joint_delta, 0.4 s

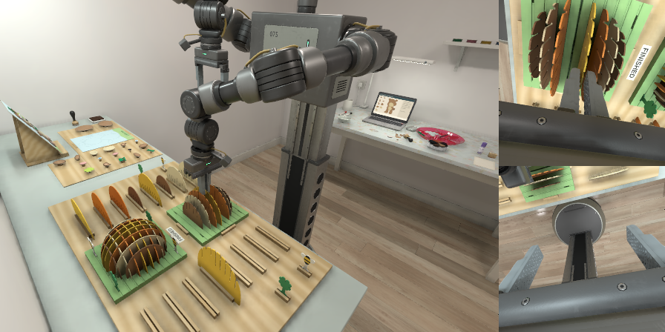R joints 120 19 -95 133 -74 24 -154, 368 -118 405, 0 0 -100, 0 -100 0, 110. L joints 85 -4 -114 78 -66 1 82, 504 2 127, 0 0 -100, 100 0 0, 8. Torso joints 914. Base. Camera 913 555 613, -65 -58 -50, -69 72 5

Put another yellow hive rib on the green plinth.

R500498499497500500499500 L546557525550473523487514 B500500500
